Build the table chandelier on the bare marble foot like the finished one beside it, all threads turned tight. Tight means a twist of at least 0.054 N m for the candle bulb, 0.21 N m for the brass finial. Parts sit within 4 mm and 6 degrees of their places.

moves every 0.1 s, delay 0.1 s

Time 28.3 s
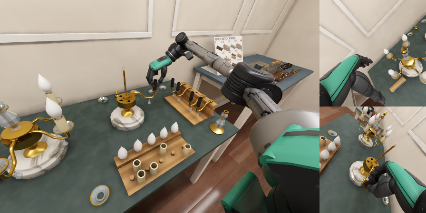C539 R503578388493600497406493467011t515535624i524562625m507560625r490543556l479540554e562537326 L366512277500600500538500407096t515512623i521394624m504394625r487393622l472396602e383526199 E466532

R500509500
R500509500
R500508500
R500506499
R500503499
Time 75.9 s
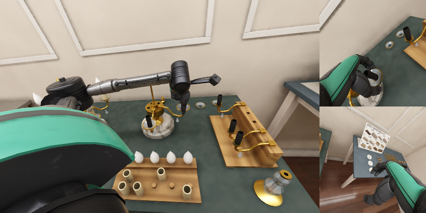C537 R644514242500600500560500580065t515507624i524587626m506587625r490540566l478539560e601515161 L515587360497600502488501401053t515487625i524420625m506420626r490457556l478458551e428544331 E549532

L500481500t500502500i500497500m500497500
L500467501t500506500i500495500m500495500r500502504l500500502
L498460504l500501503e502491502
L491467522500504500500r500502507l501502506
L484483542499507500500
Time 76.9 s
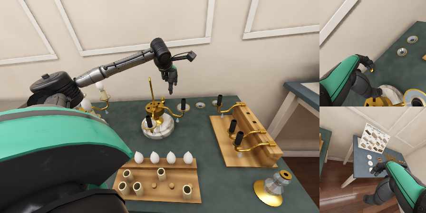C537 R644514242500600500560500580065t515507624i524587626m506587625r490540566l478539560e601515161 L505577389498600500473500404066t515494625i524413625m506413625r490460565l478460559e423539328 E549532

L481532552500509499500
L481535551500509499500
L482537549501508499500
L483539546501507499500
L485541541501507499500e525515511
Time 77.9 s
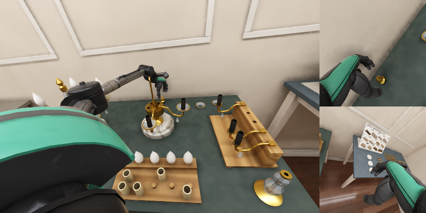C537 R644514242500600500560500580065t515507624i524587626m506587625r490540566l478539560e601515161 L490609427500600499453499412066t515494625i524413625m506413625r490460566l478460559e438550334 E549532

L500503500
hold
hold
L499506501501500500500t500498500i500503500m500503500
L497512502t500493500i500509500m500508500
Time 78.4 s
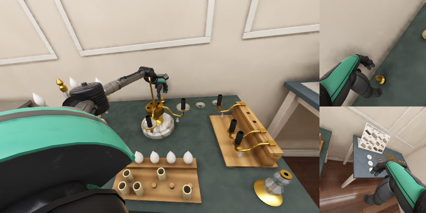C537 R644514242500600500560500580065t515507624i524587626m506587625r490540566l478539560e601515161 L490611428500600500453500412066t515494625i524413625m506413625r490460566l478460559e439551334 E549532

L498520501t500489500i500512500m500512500
L500523500t500489500i500512500m500512500
L500523500t500490500i500505500m500505500
L500518500t500497500i500504500m500504500
L500513500t500497500
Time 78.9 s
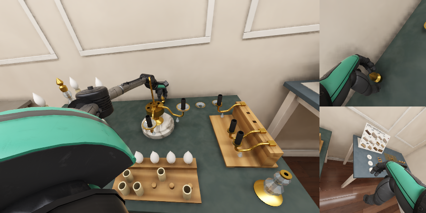C537 R644514242500600500560500580065t515507624i524587626m506587625r490540566l478539560e601515161 L489621428500600500453500412038t515480625i524427625m506427626r490460566l478460559e441554334 E549532

L499509500t500497499i500503500m500503499
L500505500t500498500i500501500m500501500
Lt500499500
Li500499500
hold
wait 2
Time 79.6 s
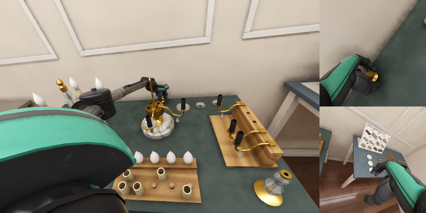C537 R644514242500600500560500580065t515507624i524587626m506587625r490540566l478539560e601515161 L489625428500600500453500412033t515477625i524429625m506429626r490460566l478460559e443556334 E549532

L500499499t500495500i500505500m500505500
L499498499
Lt500495500i500505500m500506500
Lt500495500i500505500m500505500
Lt500498500i500501500m500501500
Lt500495498i499502499m500502498
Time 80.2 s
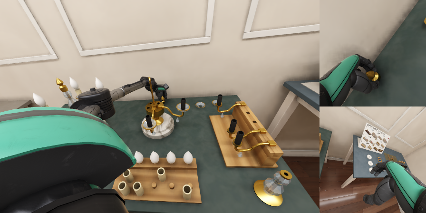C537 R644514242500600500560500580065t515507624i524587626m506587625r490540566l478539560e601515161 L489624428500600501453501412022t515472625i524434626m506436626r490460566l478460559e442556333 E549532

Lt501489497i499505499m500504498r500500497l501500498
L501498500t501486496i499507498m500506498
L500490500r500500497l501500497
L500480500i499508498m500507498r500500497
L499465500t501487497l500500498
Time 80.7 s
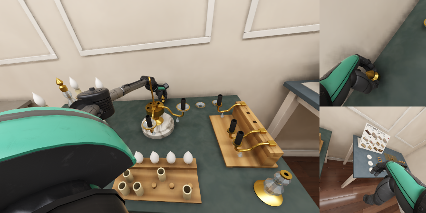C537 R644514242500600500560500580065t515507624i524587626m506587625r490540566l478539560e601515160 L489622428500600500453500412019t515470624i524435625m506437625r490460562l479460557e442556333 E549532

L499452499r500500497l500500498
L500441499t501486496l500499498
L500436500r500499497l500499498
L500433500
L499434500r500499498l500499498
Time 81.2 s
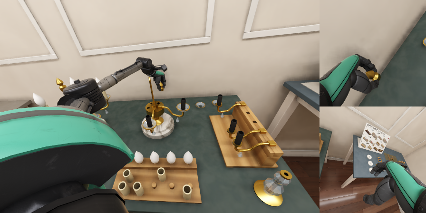C537 R644514242500600500560500580065t515507624i524587626m506587625r490540566l478539560e601515161 L489599428500600501453501412019t515470624i524435626m506437625r490459559l479460554e436548333 E549532

L500434500e504483502
L500433500e510482505
L500433499t502487496r499499499l500499499e514481506
L500434499
L501433499
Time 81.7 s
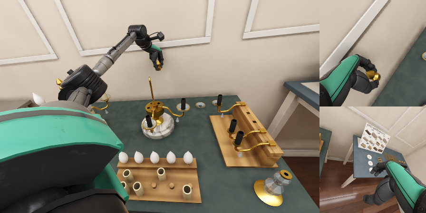C537 R644514242500600500560500580065t515507624i524587626m506587625r490540566l478539560e601515161 L489565428500600500453501412019t515470624i524435626m506437625r490458557l478458551e439539335 E549532

L501433499
L500433499
L500434498501501501500
L501436491501502501500
L502442483501503501500
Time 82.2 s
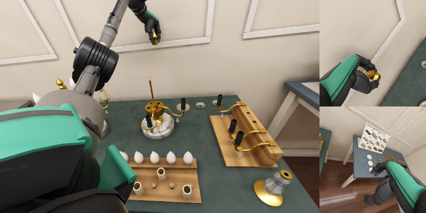C537 R644514242500600500560500580065t515507624i524587626m506587625r490540566l478539560e601515160 L489528427501600500452500412019t516470624i524435626m506437625r490458556l478458551e454523337 E549532

L503459472500505500500
L505477463500507500500e475511501
L506489457500508500500
L512493449500510500500
L520495442499512500500
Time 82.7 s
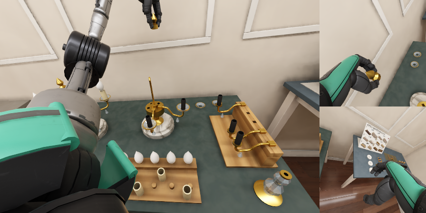C537 R644514242500600500560500580065t515507624i524587626m506587625r490540566l478539560e601515160 L492512410500600501443501418019t516470624i524435626m506437625r490458556l478458551e451519336 E549532

L528497440499514501500
L534499443499514500500
L541502448499514500500e500506501
L546504453498514500500e508502502
L551504458498514500500
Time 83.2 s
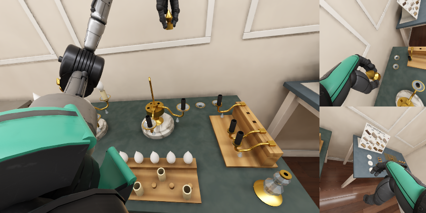C537 R644514242500600500560500580065t515507624i524587626m506587625r490540566l478539560e601515161 L506511385500600502427501431019t516470624i524435626m506437625r490458556l478458551e443526336 E549532

L552505464499513500500
L545504473499510499500
L535504481499507499500
L524502488499505499500
L516501493500504500500
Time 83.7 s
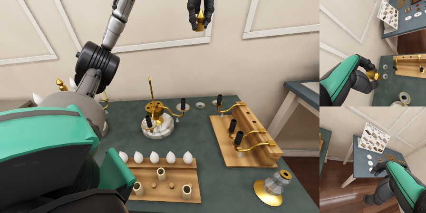C537 R644514242500600500560500580065t515507624i524587626m506587625r490540566l478539560e601515161 L530513367500600500415500448019t516470624i524435626m506437625r490458556l478458551e454526338 E549532

L507500497
hold
hold
hold
hold
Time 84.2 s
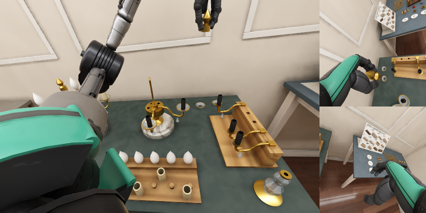C537 R644514242500600500560500580065t515507624i524587626m506587625r490540566l478539560e601515161 L533514366500600500413500450019t516470624i524435626m506437625r490458556l478458551e457526338 E549532

R494504505500496500500t500504500i500497500m500497500
R487510511500491500500t500509500i500492500m500491500
R478518519500484500500t500512500i500489500m500488500
R470523526500479500500t500503500i500499500m500499500
R463529532500474500500t500507499i499497499m500498499r500501498l501500498
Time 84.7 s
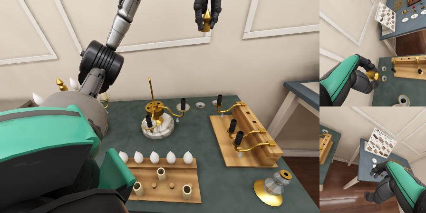C537 R638519248500600500547500588046t515516624i524578626m506577625r490540566l478539560e601517161 L533514366500600500413500450019t516470624i524435626m506437625r490458556l478458551e457526338 E549532

R459532535500471500500t500502500i500496500m500497500r500501500l501500500
R458534537500470500500t500499500i500499500m500499500r500500501e505507513
R458534537500470500500t500503500i500498500m500498500r500499500l500500501
R458533537500470500500t500501500i500498500m500498500r500499500
R457534537500469500500t500503500
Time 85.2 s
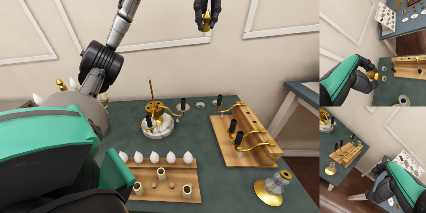C537 R617536266500600500497500600042t515519624i524576625m506576625r490540566l479539560e604521166 L533514366500600500413500450019t516470624i524435626m506437625r490458556l478458551e457526338 E549532

R457534538500469500500t500507499i500496499m500496499r500501498l500500498
R458534537500470501500t500499500i500499500m500499500r500501500l501500500e504509537
R458533537501470501500t500498500i500501500m500501500r500500501l500500501
R458533537501470500500l500500501
R458535537500470500500 Lt500487496i499509497r500499499
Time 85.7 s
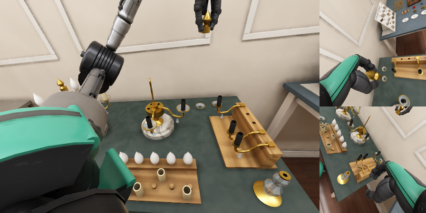C537 R595554286500600500446500584038t515520624i524574625m506574625r490540566l479539560e607528185 L534515367500600501413500450019t516470624i524435626m506437625r490458556l478458551e457526338 E549532

R459533537500470500500
R458533537500470500500e487513553
R458533537501470500500e481511556
R459533537501471499500 L500499499
R460530535501472500500
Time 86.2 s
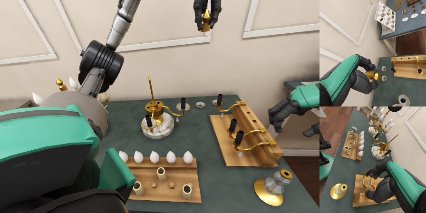C537 R573571305500600500410500544039t515520624i524574625m506574625r490540566l479539560e601534212 L533514366500600500413500450019t514471624i524436625m506437625r490457556l478458551e457526338 E549532

R465527529500476500500
R473521522500481500500
R482514516501487499500 Lt503486496i498507498
R489509510501491499500
R495504505
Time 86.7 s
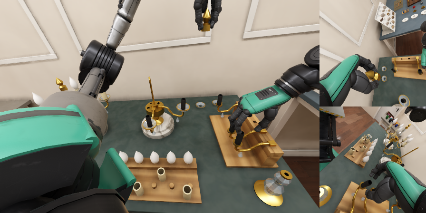C537 R559582317500600500401500510039t515520624i524574625m506574625r490540566l479539560e585539235 L533514366500600500413500450019t515471624i524436625m506438625r490457556l478458551e457526338 E549532

R498501501
hold
hold
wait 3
R500498499
hold
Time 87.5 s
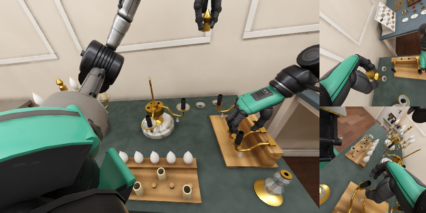C537 R558583318501600500400500508039t515520624i524574625m506574625r490540566l479539560e583540237 L533514366500600500413500450019t516471624i524436625m506438625r490457556l478458551e457526338 E549532

R500499500
hold
hold
R498507500t500504500i500496500m500496500
R496515501500499501500
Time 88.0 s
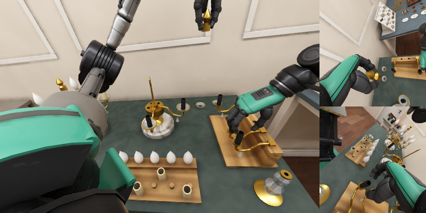C537 R558583318500600500400500508039t515520624i524574625m506574625r490540566l479539560e583540237 L533514366500600500413500450019t516471624i524436625m506438625r490457556l478458551e457526338 E549532

R497522501t500504500i500496500m500496500e497508501
R499524501i500499500m500499500e498508500 Lt501487497
R500520500t500506499i500498499m500498499r500500498l500500498
R499513499t500499500i500501500m501500500r499500500l501500500
R500506499t500502500i500498500m500498500r499500500l500500499
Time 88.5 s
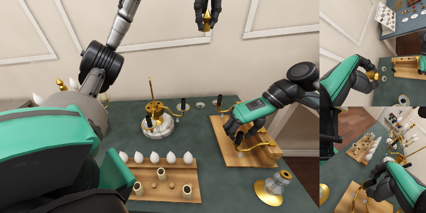C537 R557592318500600500400500507030t515525624i524570625m506570625r490540566l479539560e582544238 L533514366500600500413500450019t516471624i524436625m506438625r490457556l478458551e457526338 E549532

R500502499t500498501i500500501m500499501r500500501l500500501
Rt500501500
Rt500506499i500498500m500497499r500501499l500500499
Rt500502500i500497500m500497500r500501500l501500500
R500499500t500503501i500495500m500496500r500500501
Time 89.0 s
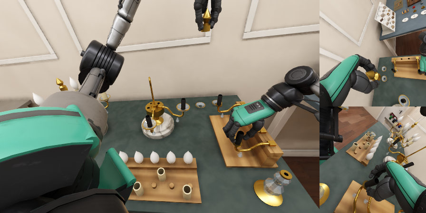C537 R557595318500600500400500507023t515529624i524568625m506567625r490540565l478539559e582545238 L533514366500600500413500450019t516471624i524436625m506438625r490457556l478458551e457526338 E549532

Ri500495500m500496501l500500501
Rt500503500i500495500m500495500
Rt500505500i500495500m500495500
R500499499t500505500i500495500m500495500
Rt500500499i500499500m500497500
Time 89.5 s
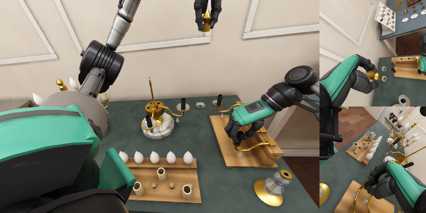C537 R557595318500600500400500507014t515532625i524561626m506560626r490540566l478539560e582545238 L533514366500600500413500450019t516471624i524436625m506438625r490457556l478458551e457526338 E549532

Rt501506498i499497499m500498499r500500499l501500499
R500499500t501512496i499494498m500495497r500500497l501500497
R500498500500500497500i499494498
R499497500500500494500i499494498r500500497l501500497
R498497500499500492500t501511497r500500497l501500497
R498496500499500493500r500500497
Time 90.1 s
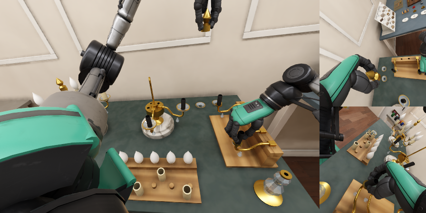C537 R557594318505600500400505507012t515533624i524560625m506559625r490540563l479539556e582544238 L533514366500600500413500450019t516471624i524436625m506438625r490457556l478458551e457526338 E549532

R498494500r500500497l500500498
R499492499500500498500
R500490499r500501497l500501498
R500487499t502513496i499494498m500495498
R500485500t502515496i498493498m499494498l500501498 Lt500486496m500505498
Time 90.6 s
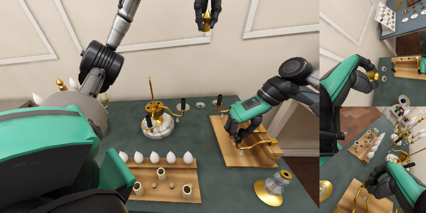C537 R557591318510599499401510507012t515532624i524560625m506559625r490540558l479540553e582541238 L533514366500600500413500450019t516471624i524436625m506438625r490457556l478458551e457526338 E549532

R499485500t502517494i498492497m499494497r499501498
R499490500t502516495l500501499
Rr500501499
R500499499r500502499l500501499
hold
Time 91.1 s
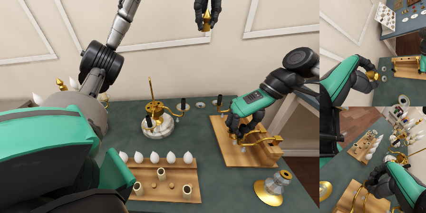C537 R557586318510599499401510507011t515534624i524560625m506559625r490542556l478541551e582539239 L533514366500600500413500450019t514470624i524436625m506437625r490457556l478458551e457526338 E549532

Rl501499502
Rl501499502
Rl501499502
Rl501499502
hold
Rl501499502
Lt502487496
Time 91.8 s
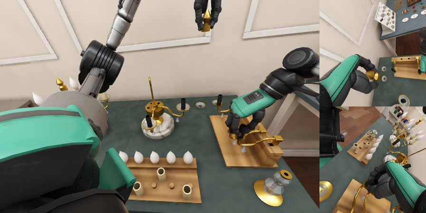C537 R557586318510599499401510507011t515534624i524560625m506559625r490543556l479540553e582539238 L533514366500600500413500450019t514470624i524436625m506437625r490457556l478458551e457526338 E549532

hold
hold
hold
R501493500500501500500
R502486500500502500500
R506478500500505500500e504487495
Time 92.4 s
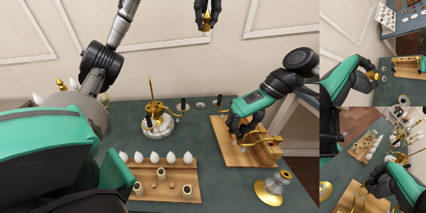C537 R557586318510599499401510507011t515534624i524560625m506559625r490543556l479539554e582538238 L533514366500600500413500450019t515470624i524436625m506437625r490457556l478458551e457526338 E549532

R511472500500509500500e506484494
R520467500500517501500e511484489
R527467501500524501500e514485485
R531470502501527501500e515486484
R532476502501528501500e515488483
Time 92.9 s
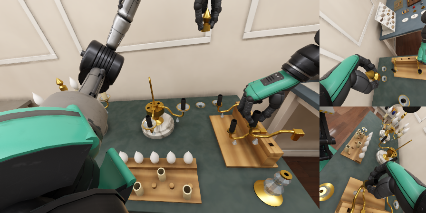C537 R565571319509600497405509530011t515534624i524560625m506559625r490543556l479539554e586531234 L533514366500600500413500450019t515470624i524436625m506437625r490457556l478458551e457526338 E549532

R532480502501528501500
R533483502500528501500
R532484502501527501500
R532487501501527501500
R532488501501527500500
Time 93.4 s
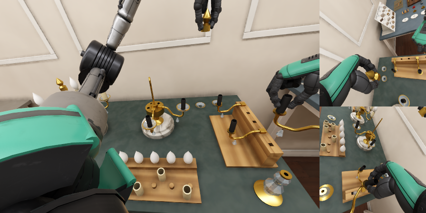C537 R582561320504600494431507572011t515534624i524560625m506559625r490543556l479539554e593526226 L533514366500600500413500450019t515470624i524436625m506437625r490457556l478458551e457526338 E549532

R532489501501528500500e507488487
R532489502501528501500e505487488
R532490502501528501500
R532492502501528500500
R530492502501526500500
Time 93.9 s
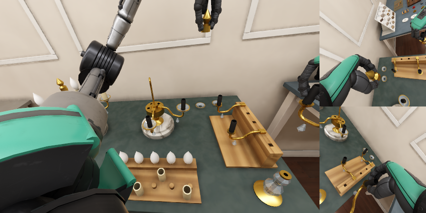C537 R597557321500600494469505595011t515534624i524560625m506559625r490543556l479539554e596522220 L534514366500600500413500450019t515470624i524436625m506437625r490457556l478458551e457526338 E549532

R526493501501523500500
R521495500501518500500 Lt503487496i500507498m499506497
R515497500500513500500
R510497500500509499500
hold
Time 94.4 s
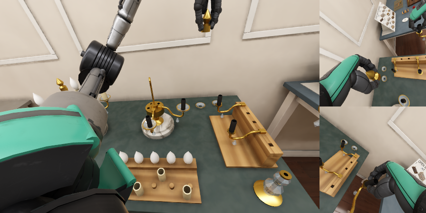C537 R611554322498600496510504599011t515534624i524560625m506559625r490543556l479539554e596519218 L533514366500600500413500450019t516470624i525435625m506438625r490457556l478458551e457526338 E549532

hold
R500499500500500500500
hold
hold
R499500499 Lt500487497i498508498m500504499
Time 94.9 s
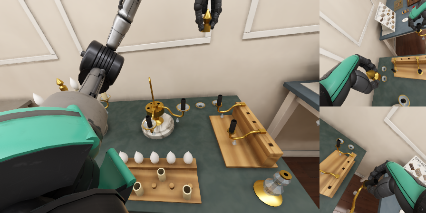C537 R612553322498600496514504599011t515534624i524560625m506559625r490543556l479539554e596518218 L533514366500600500413500450019t516470624i525435625m505438625r490457556l478458551e457526338 E549532

hold
B500501504
B499503516
B498507533
B497511549
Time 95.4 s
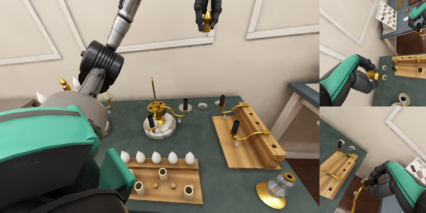C537 R612554322498600496514504599011t515534624i524560625m506559625r490543556l479539554e596519217 L533514366500600501413500450019t515470624i524435626m505437625r490457556l478458551e458526339 E549532

B496514561
B495515569
L498499500 B495515571
B495514568
B496512560
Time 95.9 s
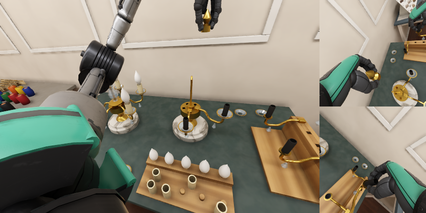C537 R612554322499600496514504599011t515534624i524560625m506559625r490543556l479539554e597519214 L533514366500600500413500450019t515470624i524435626m505437625r490457556l478458551e461526338 E549532

B497510549
B498507533
B499504517
B501503512
B504507522
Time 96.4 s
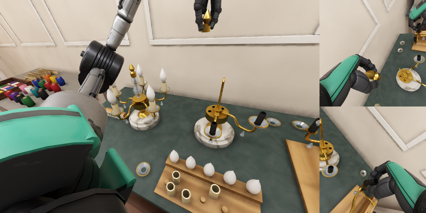C537 R612554322499600496514504599011t515534624i524560625m506559625r490543556l479539554e597519217 L533514366500600500413501450019t515470624i524435626m505437625r490457556l478458551e458526337 E549532

B508513539
B510518554
B512522565
B513524571
R499498499500500500500 B513524571
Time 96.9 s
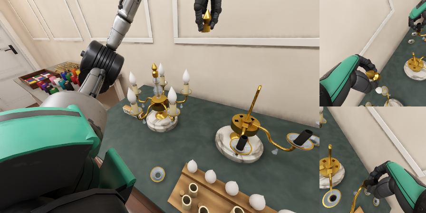C537 R612554322498600496514504599011t515534624i524560625m506559624r490543556l479539554e596519213 L533514366500600500413500450019t515470624i524435626m505437625r490457556l478458551e460526337 E549532

B511522566
B510518557
B508514543
B505508526
hold
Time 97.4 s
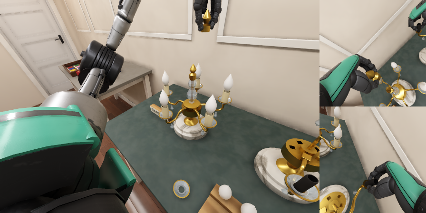C537 R612554322498600496514504599011t515534624i524560625m506559624r490543556l479539554e597519217 L533514366500600500413500450019t515470624i524435626m505437625r490457556l478458551e457526337 E549532

hold
hold
hold
hold
R499490502
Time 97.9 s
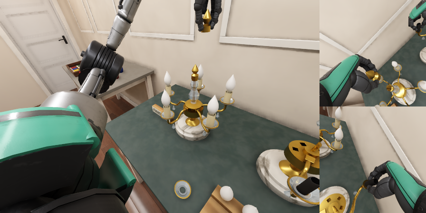C537 R612554322498600496514504599011t515534624i524560625m506559624r490543556l479539554e596519218 L533514366500600501413500450019t515470624i524435626m505437625r490457556l478458551e457526338 E549532

R499479502
R497466505
R494461511
R490470522
R487490530499499500500
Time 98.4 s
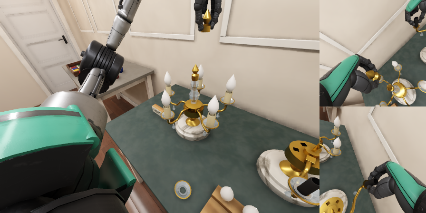C537 R611540326498600497514504599011t515534624i524560625m506559624r490543556l479539554e591514223 L533514366500600501413500450019t515470624i524435626m505437625r490457556l478458551e457526338 E549532

R488518527
R493539518 Li498509497
R499551508500500500500e511521498
R500552504e513521494
R500550501e513520493
